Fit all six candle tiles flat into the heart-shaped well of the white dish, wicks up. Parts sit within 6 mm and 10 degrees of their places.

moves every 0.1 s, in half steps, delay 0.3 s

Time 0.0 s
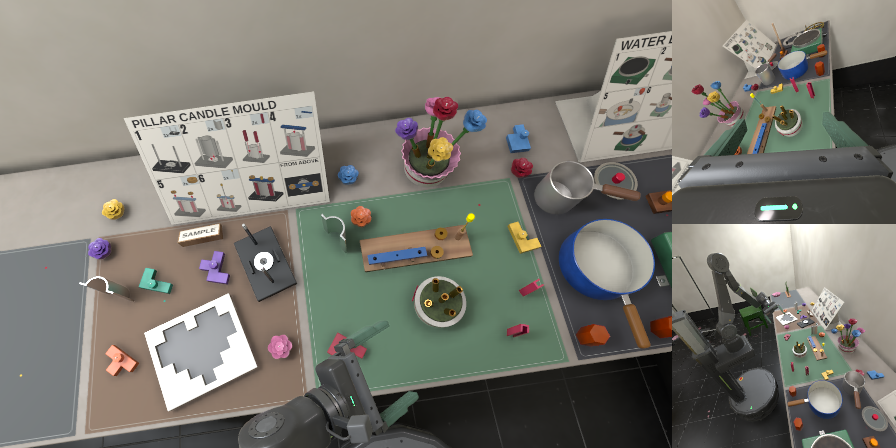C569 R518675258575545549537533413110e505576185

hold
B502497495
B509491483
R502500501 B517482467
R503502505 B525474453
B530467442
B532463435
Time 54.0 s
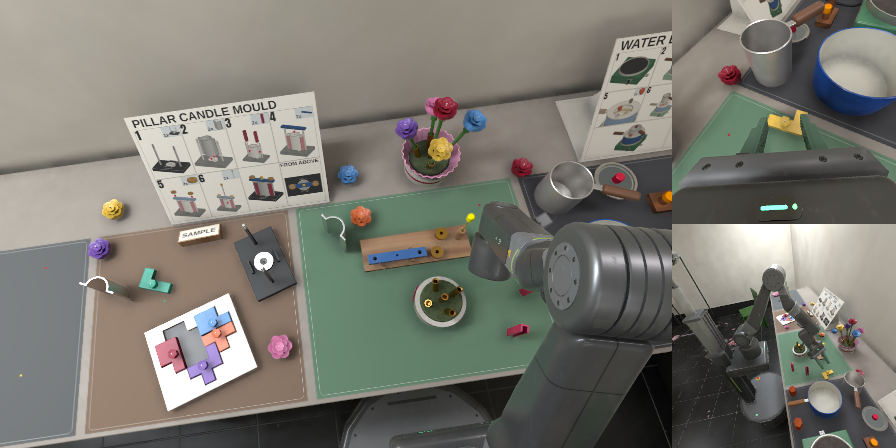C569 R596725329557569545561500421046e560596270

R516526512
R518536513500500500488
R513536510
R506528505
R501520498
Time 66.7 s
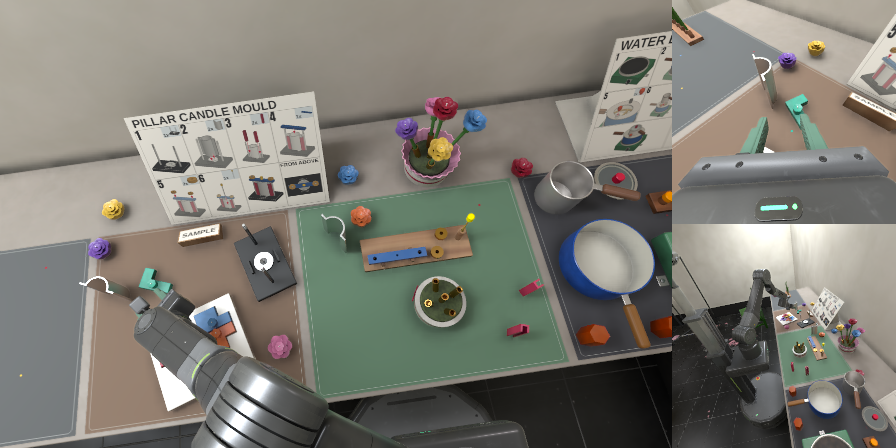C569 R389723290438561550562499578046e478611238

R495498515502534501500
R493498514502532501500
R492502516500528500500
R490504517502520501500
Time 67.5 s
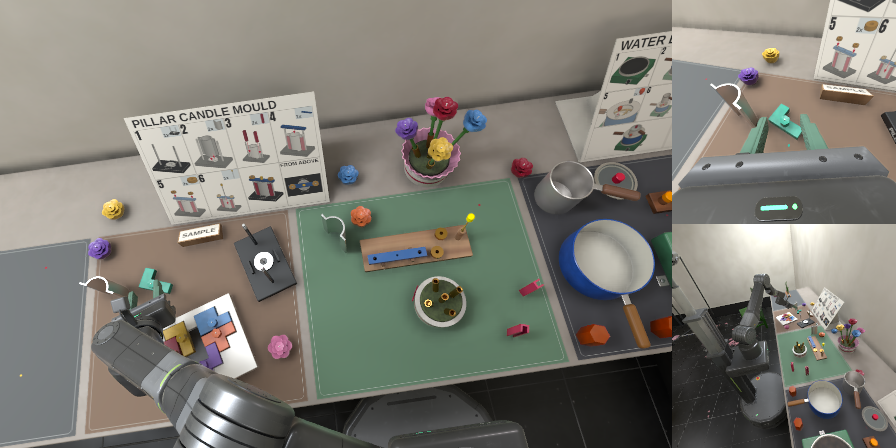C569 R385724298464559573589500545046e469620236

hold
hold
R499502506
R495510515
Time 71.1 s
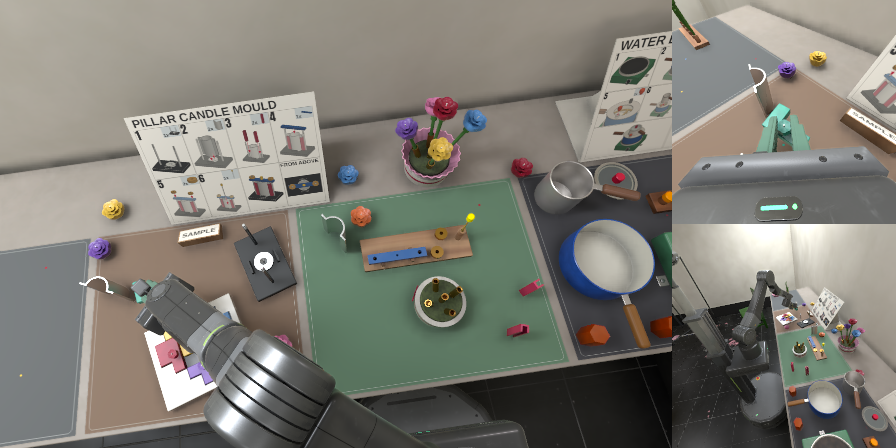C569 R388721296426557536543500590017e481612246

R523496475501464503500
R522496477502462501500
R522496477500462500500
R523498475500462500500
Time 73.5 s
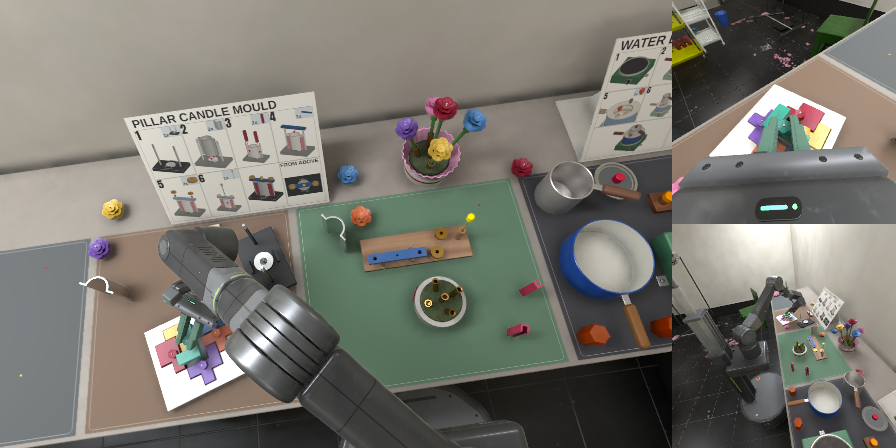C569 R412725267464559428411500545017e480624260

hold
R504510497
R504522495
R504524495
R504522497
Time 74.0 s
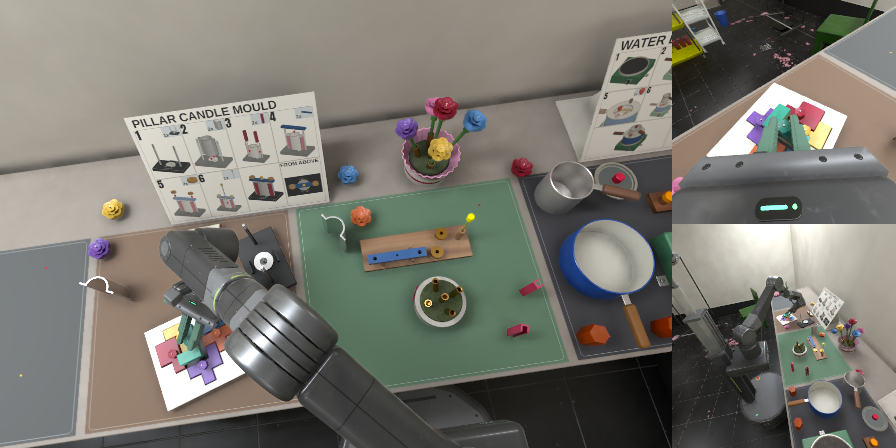C569 R412726267463559428411500545017e480625260

R503520499
R501516498
R501514498
R503512499
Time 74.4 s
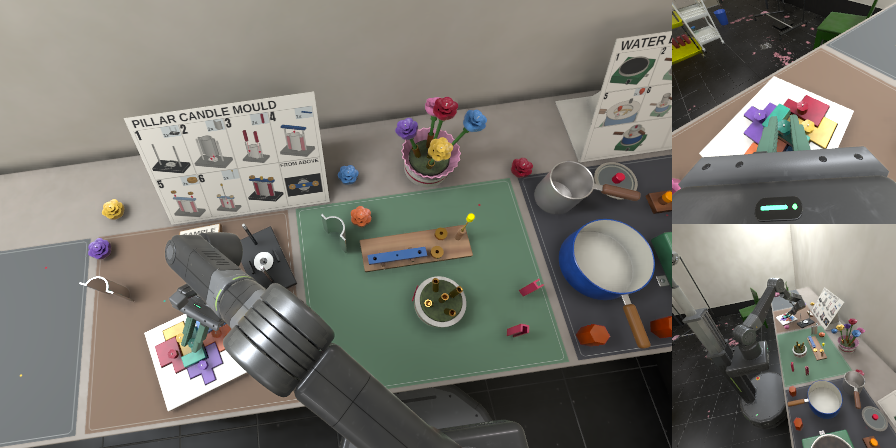C569 R413732267463559428411500545017e478628261

R503506499
hold
hold
R503500499500500500510
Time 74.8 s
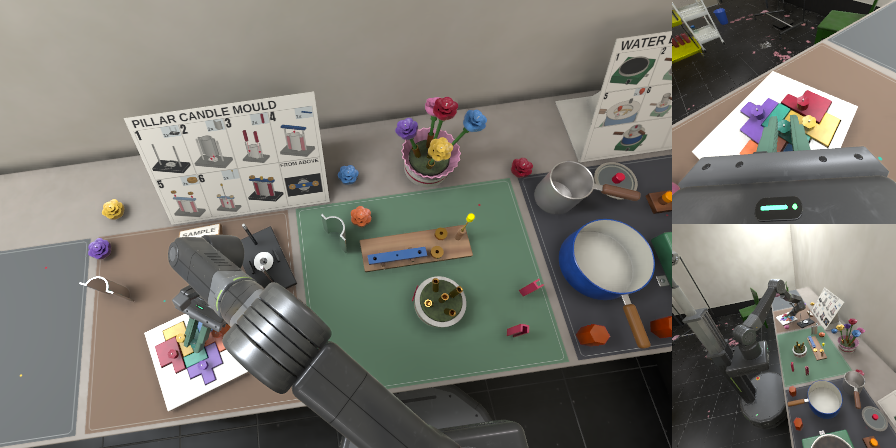C569 R413734267463559428411500545017e478630262

hold
hold
hold
hold
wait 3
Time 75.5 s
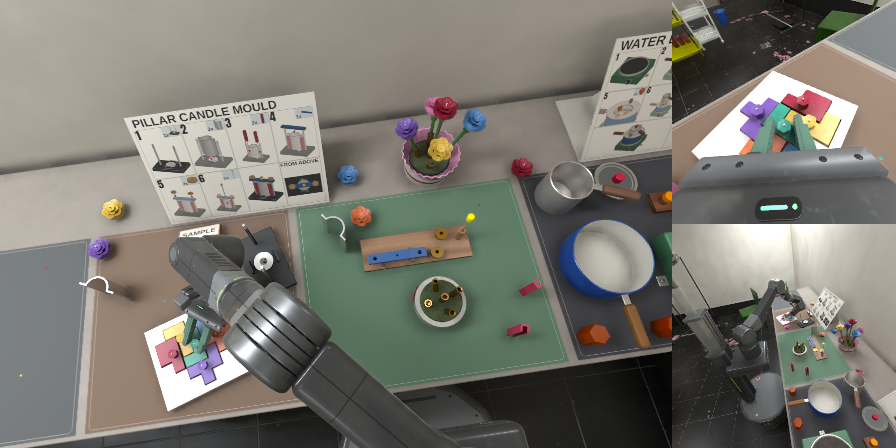C569 R413735267463559428411500545027e478631262

R501490498
R501478498
R503462499
R506448505502500501518
R513436519
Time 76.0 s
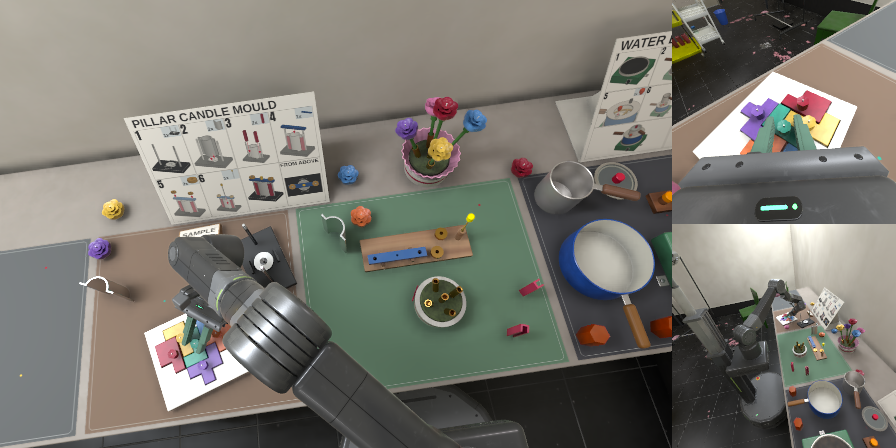C569 R412732267463559428411500545027e478629261

R521428536500500500535
R525432545
R526442548499500502540
R523454540499498502525
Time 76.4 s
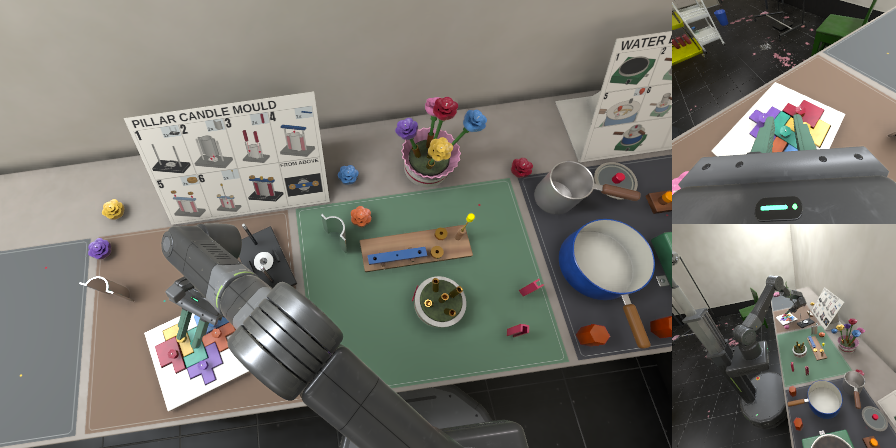C569 R415719271463559428411500545033e483621260

R519464531
R512474521500500500500
R509484513
hold
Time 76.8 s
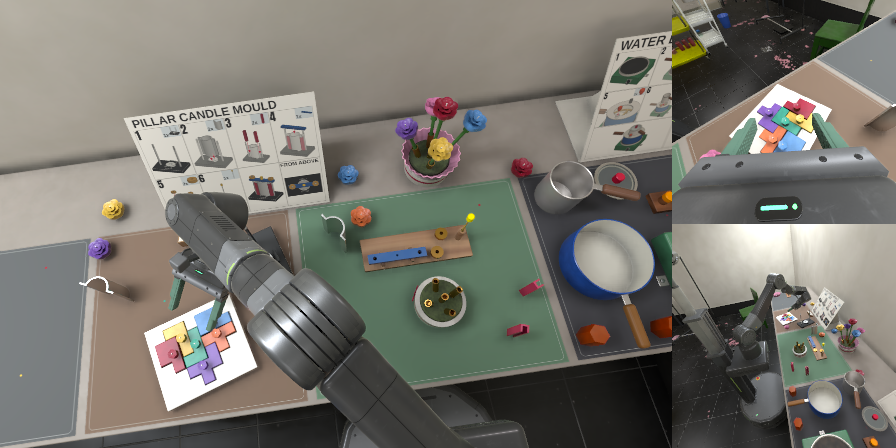C569 R420709281463559428411499545080e488618263

hold
hold
hold
hold
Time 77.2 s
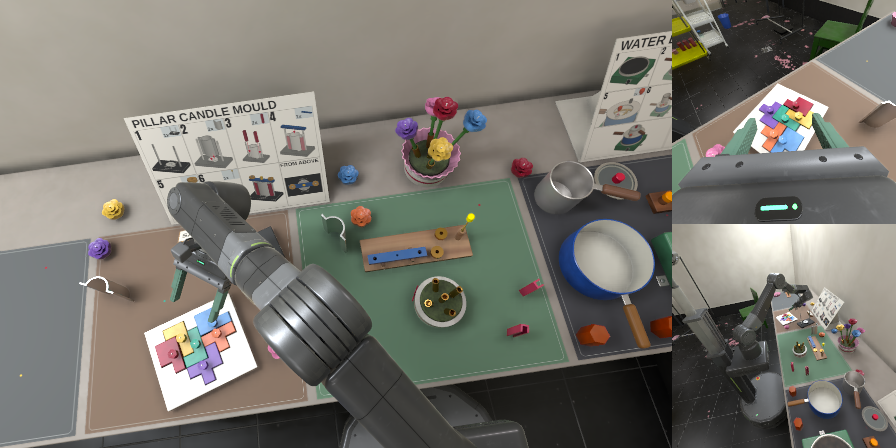C569 R420707283463559428411499545080e489618264

hold
hold
hold
hold
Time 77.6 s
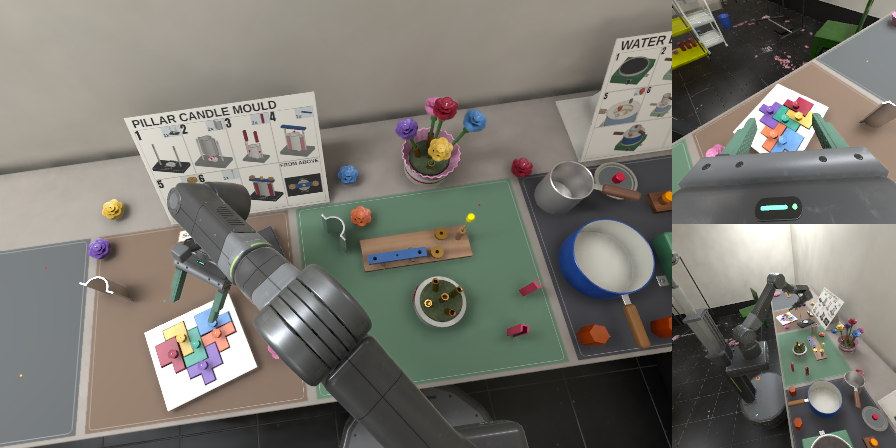C569 R420707282463559428411499545080e489618264

hold
hold
hold
hold
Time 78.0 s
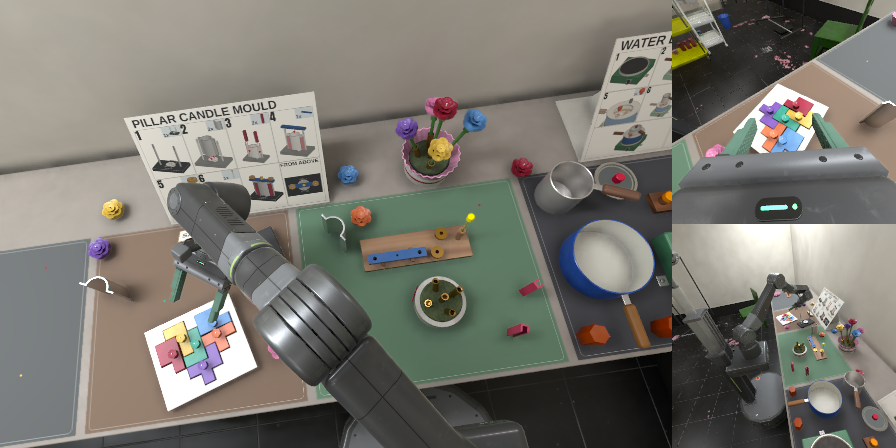C569 R420707282463559428411499545080e489618264

done
